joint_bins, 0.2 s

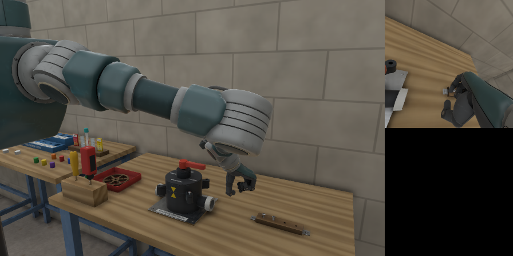R joints 43 72 -73 104 31 -50 80, 501 -361 103, 0 6 -100, 91 -42 -3, 9, tips 17 30 107, 18 65 108, 7 43 74, -10 40 66, -21 39 59. Torso joints 841. Base. Camera -272 -641 538, 84 49 -24, 50 -86 -1

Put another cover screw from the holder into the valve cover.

140 130 114 93 160 173 80 26 128 128 128 128 128 128 128 128 128 128 128 128 128 128 128 128 128 128 128
